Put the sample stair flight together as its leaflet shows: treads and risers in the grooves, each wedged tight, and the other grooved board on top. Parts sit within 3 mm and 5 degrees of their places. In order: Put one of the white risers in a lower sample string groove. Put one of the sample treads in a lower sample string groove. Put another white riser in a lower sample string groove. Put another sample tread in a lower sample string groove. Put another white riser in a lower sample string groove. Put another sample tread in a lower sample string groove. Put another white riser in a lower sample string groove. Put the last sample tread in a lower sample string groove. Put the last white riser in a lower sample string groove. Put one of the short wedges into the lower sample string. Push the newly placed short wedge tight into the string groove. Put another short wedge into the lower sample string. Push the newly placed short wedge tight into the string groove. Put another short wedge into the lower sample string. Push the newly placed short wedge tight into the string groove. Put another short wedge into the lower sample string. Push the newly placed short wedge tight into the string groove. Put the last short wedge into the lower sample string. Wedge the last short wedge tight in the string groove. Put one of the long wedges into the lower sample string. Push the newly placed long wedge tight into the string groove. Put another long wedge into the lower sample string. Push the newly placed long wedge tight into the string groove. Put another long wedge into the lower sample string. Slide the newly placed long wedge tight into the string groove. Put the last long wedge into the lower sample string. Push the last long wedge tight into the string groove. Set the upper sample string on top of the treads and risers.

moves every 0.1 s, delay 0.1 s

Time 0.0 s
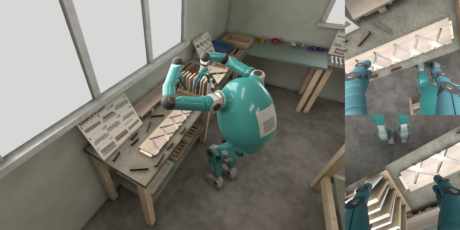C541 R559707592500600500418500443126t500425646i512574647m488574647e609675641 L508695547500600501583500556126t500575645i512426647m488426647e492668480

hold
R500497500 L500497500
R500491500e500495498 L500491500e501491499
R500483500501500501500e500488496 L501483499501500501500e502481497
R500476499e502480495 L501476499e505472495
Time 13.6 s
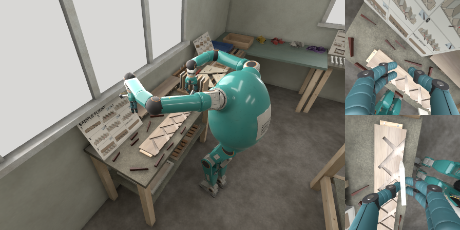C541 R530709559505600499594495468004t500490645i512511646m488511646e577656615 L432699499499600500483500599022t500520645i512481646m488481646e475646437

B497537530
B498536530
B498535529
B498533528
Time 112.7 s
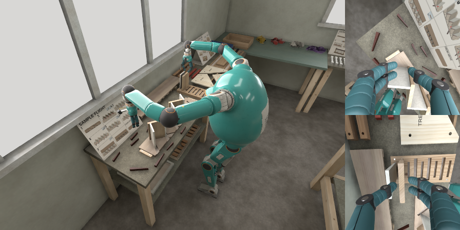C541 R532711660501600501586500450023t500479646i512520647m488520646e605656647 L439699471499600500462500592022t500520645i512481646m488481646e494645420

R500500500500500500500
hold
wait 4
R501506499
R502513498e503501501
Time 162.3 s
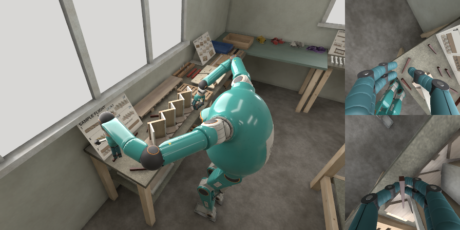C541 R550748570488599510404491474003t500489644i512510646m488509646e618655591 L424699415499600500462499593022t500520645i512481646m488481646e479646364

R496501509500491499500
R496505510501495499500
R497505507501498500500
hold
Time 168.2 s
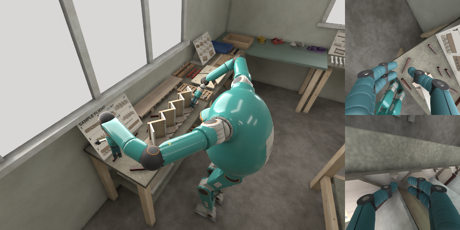C541 R541754580460588474470460413019t500482645i512518646m488518647e623656590 L424699415499600500462499593022t500520645i512481646m488481646e479646364

hold
Rt500496501
Rt500495501
R497499502t500494501 L500500501
R500498496t500493502 L504501504500498500500
R503496488 L508504509500497499500
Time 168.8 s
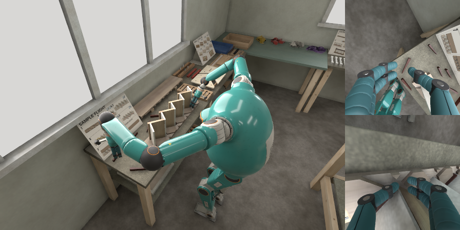C541 R541754580460588474469460414018t500483645i512518646m488518647e623656590 L424699415499600500462499592022t500520645i512481646m488481646e479646364

R507491483500501500500t500496501 L506511516500495499500
R507483482501503499500t500501500 L502517523501494499500
R503477484501508496500t500503499 L500520526501494499500
R497472487502512495500 L499521526500494499500
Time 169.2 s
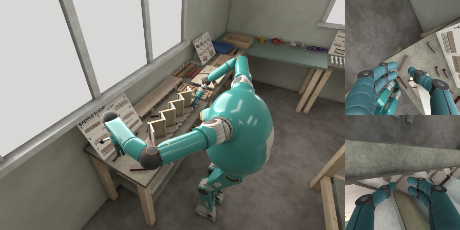C541 R543748574460589477465462414023t500478646i512518646m488518647e626650589 L426705423501600501455499589022t500520645i512481646m488481646e475650368

R493471489502514494500 L499521526500494499500
R490471490502516494500t500501500 L499520527501494499500
R489471491501516493500 L499520526501495499500
R488471491501516493500 L498520526501495500500
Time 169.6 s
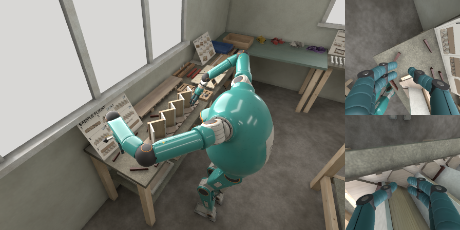C541 R540737570463592487447468422021t500480645i512518646m488518647e626647589 L426713433503600502448500585022t500520645i512481646m488481646e471654374

R487471491501517493500e484494503 L498521526501494500500
R487471490500517493500e480494503 L499521526501494499500
R488472490500516492500e477494503 L498520525501495499500
R488472491500516492500 L498521526500495500500
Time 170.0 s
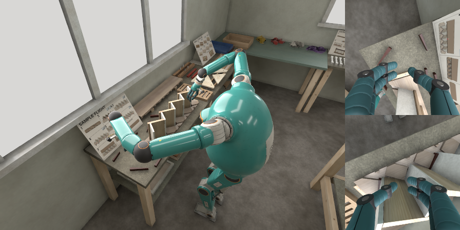C541 R534723566473596498423477440020t500481646i512518646m488518647e617643590 L425723446504600504440500580022t500520645i512481646m488481646e467662386

R487471492499516493500 L498520526500494500500
R487472492498516493500 L499521526501494499500
R487471492498516492500 L499520526501494499500
R489473494498515493500 L499520525501494500500
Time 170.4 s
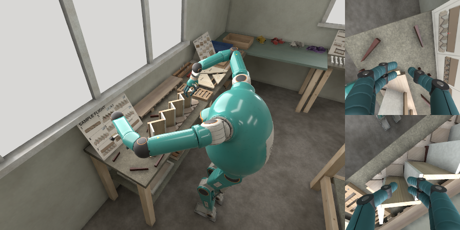C541 R530711563482598502410485458020t500481646i512518646m488518647e608642590 L424731457505600505434500575022t500520645i512481646m488481646e465666394

R495484500499512494500 L498520526501495500500
R502495505499509496500 L499520526501494500500
R506499505498511495500 L500521526501494500500
R508500502497513494500 L501520525501494499500
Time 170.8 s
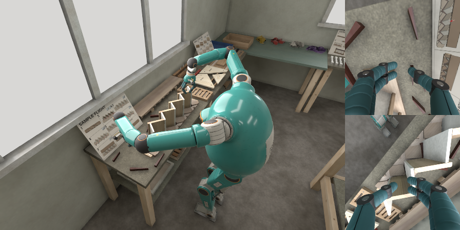C541 R528704562492600503403493476020t500481646i512518646m488518647e601640590 L424740468506600506427500568022t500520645i512481646m488481646e465672405

R507501499497511495500 L503519524502492499500
R506501498498508496500 L504516521502491500500
R504501498499505498500 L505509511501493500500
L504502503501496500500
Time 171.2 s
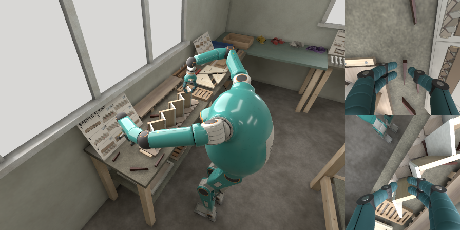C541 R531704562500600499400500493020t500481646i512518646m488518647e601640590 L425748479507599509420500559022t500520645i512481646m488481646e466677415

R500500500
L500500500
hold
hold
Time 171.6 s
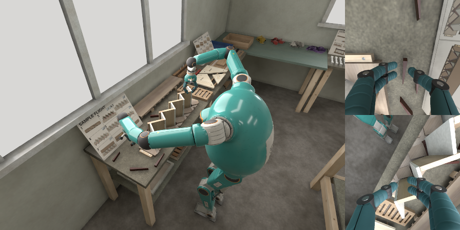C541 R531704562500600499400500495020t500481646i512518646m488518647e601640590 L426749480506599510417499556022t500520645i512481646m488481646e466678415

hold
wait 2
L500508504
L499516507500500499500
L499519505
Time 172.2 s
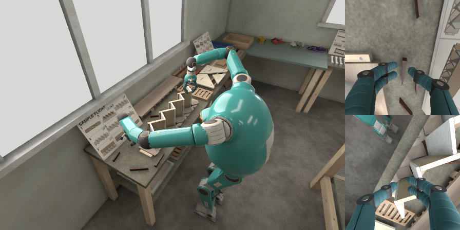C541 R531704562500600499400500495020t500481646i512518646m488518647e601640590 L426753481507599510418500557022t500520645i512481646m488481646e467680418

L500516503
L501510501
hold
hold
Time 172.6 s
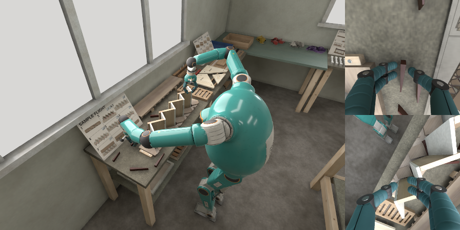C541 R531704562500600499400500495020t500481646i512518646m488518647e601640590 L426757482507599510418500557022t500520645i512481646m488481646e467682420

hold
Lt500495500i500504500m500504500
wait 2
Lt500495500i500504500m500504500
Lt500495500i500504500m500504500
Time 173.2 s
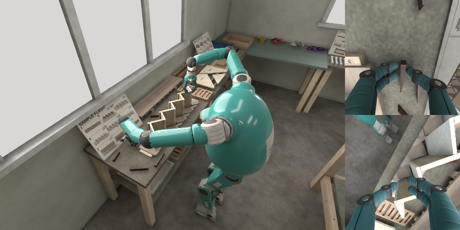C541 R531704562500600499400500495020t500481646i512518646m488518647e601640590 L426757482507599510417500557014t500516645i512484646m488484646e467682420

Li500504500m500504500
Lt500495500i500504500m500504500
Lt500501500i500499500m500504500
Lt500495498i500503499m500503499
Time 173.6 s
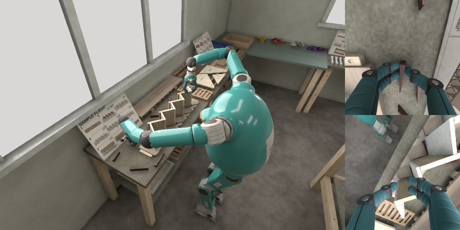C541 R531704562500600499400500495020t500481646i512518646m488518647e601640590 L426757482507599510418500557007t500512646i512488647m488488646e467682420

Lt500486493i500510496m500509496
Lt500477487i500517492m500515492
Lt500476486i500519491m500517491
Lt500477487i500519491m500517492
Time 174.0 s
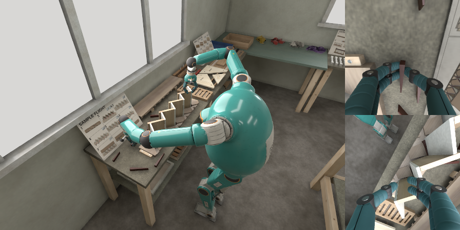C541 R531704562500600499400500495020t500481646i512518646m488518647e601640590 L426757482507599510417500557004t500510645i512488646m488490646e467682420

L501495498
L503486495t500478488
L507481489
L512482482
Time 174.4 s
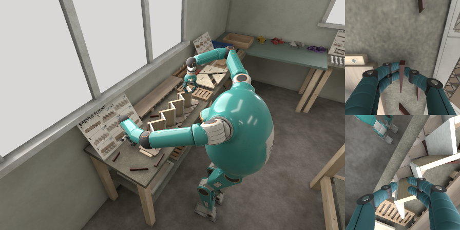C541 R531704562500600499400500495020t500481646i512518646m488518647e601640590 L426754481507599510418500557003t500509644i512489646m488490646e467681417

L515487477500499500500
L516490476
L517493475
L518495475500499499500
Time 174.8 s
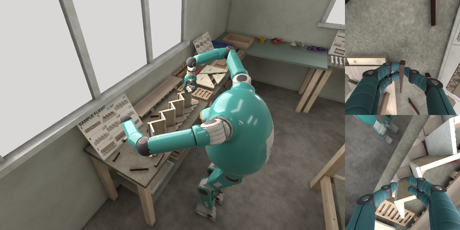C541 R531704562500600499400500495020t500481646i512518646m488518647e601640590 L434747470506599510417499556003t500509644i512489646m488490646e466676398

L520495476
L521495477500498499500
L522496478500497499500
L524496480500497499500
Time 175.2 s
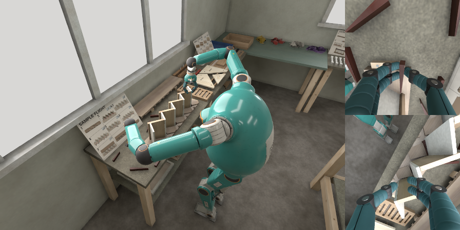C541 R531704562500600499400500495020t500481646i512518646m488518647e601640590 L443745459506599510416500554003t500509644i512489646m488490646e468672385

L526496483500496499500
L528496487499494499500e506489481
L529497491499493499500
L530497496500492499500
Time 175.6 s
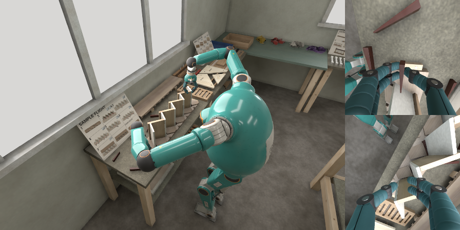C541 R531704562500600499400500495020t500481646i512518646m488518647e601640590 L455744452506599510412501547003t500509644i512489646m488490646e471668376

L530498501500491499500
L530499506500490499500
L529499511500489499500
L528500514499489499500
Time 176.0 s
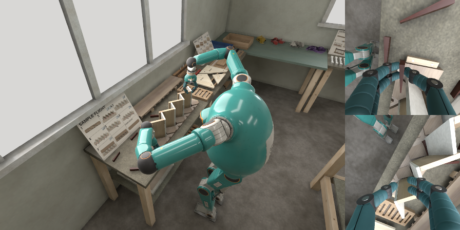C541 R531704562500600499400500495020t500481646i512518646m488518647e601640590 L468743453506599511406502534003t500509644i512489646m488490646e472669375

L527500517499489499500
L525501520500489499500
L524501522500489499500
L523501522500490499500
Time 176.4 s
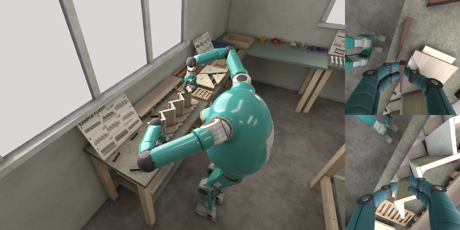C541 R531704562500600499400500495020t500481646i512518646m488518647e601640590 L480743461505599512402503517003t500509644i512489646m488490646e470675383

L522502523500490499500e495511525
L522502523500489499500
L522501524500488499500
L522502523500489499500
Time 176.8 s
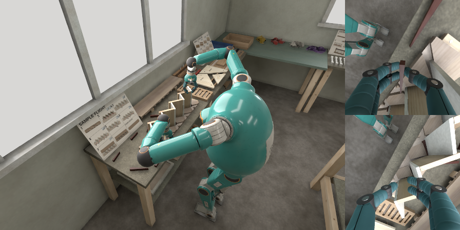C541 R531704562500600499400500495020t500481646i512518646m488518647e601640590 L490744471505599512400505500003t500509644i512489646m488490646e468680394

L521502524500488500500
L520503524500488500500
L517504524501487499500
L511504523501486499500
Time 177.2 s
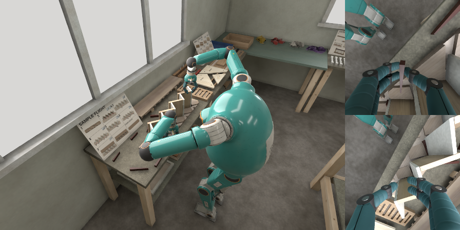C541 R531704562500600499400500495020t500481646i512518646m488518647e601640590 L499745482504599513402506482003t500509644i512489646m488490646e469687407

L501503516501487499500
L487501504500489499500
L483500500500491499500
L488501504501494500500
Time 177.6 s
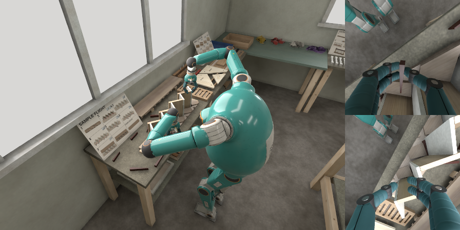C541 R531704562500600499400500495020t500481646i512518646m488518647e601640590 L497746487503599514407508464003t500509644i512489646m488490646e469689409

L494502506501496500500
L498501504500498500500
hold
hold
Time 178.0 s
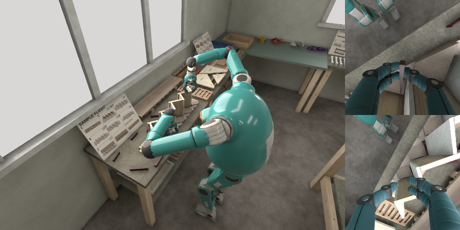C541 R531704562500600499400500495020t500481646i512518646m488518647e601640590 L495747489502599515409508459003t500509644i512489646m488490646e470690410

hold
hold
Lt500479489i500520491
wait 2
L493505504499501500500e498497504
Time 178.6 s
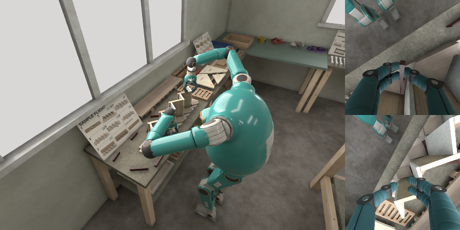C541 R531704562500600499400500495020t500481646i512518646m488518647e601640590 L495747489502599515409508459003t500510644i512489646m488490646e470690410

L487509509499502499500
L486510510
L488510508499501499500
L494511504
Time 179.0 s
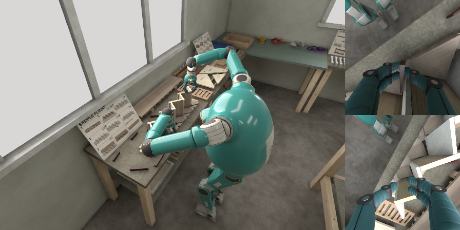C541 R531704562500600499400500495020t500481646i512518646m488518647e601640590 L490750493504599513408509461003t500510645i512489646m488490646e470690413

L499510501
L500507500
hold
hold
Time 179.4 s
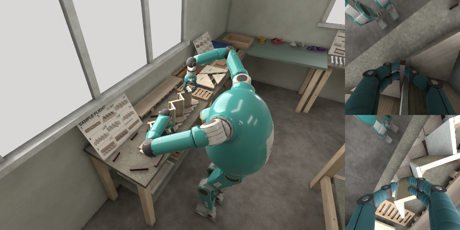C541 R531704562500600499400500495020t500481646i512518646m488518647e601640590 L489753493504599513408509461003t500510645i512489645m488490646e470691413

hold
Lt500483492i500514494m500513494
Lt500494497i500505498m500505498
Lt500501500i500499500m500499500
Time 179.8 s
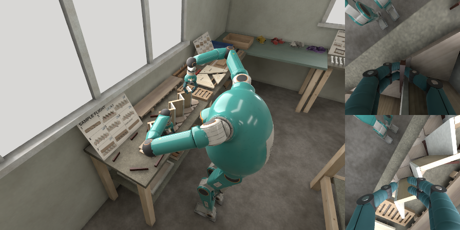C541 R531704562500600499400500495020t500481646i512518646m488518647e601640590 L489753493505599513408509461003t500510645i512490645m488490646e470691413

Lt500502500i500498500m500498500
Lt500503500i500496501m500497500
Lt500504500i500495501m500496500
Lt500507500i500493501m500494500
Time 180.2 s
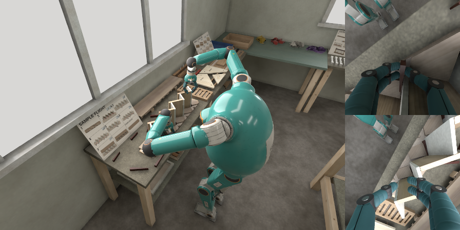C541 R531704562500600499400500495020t500481646i512518646m488518647e601640590 L489753493504599513408509461007t500512644i512488645m488487646e470691413

Lt500509501i500491502m500496500
Lt500510502i500491503m500497501
Lt500511503i500498502
Lt500511503i500501500
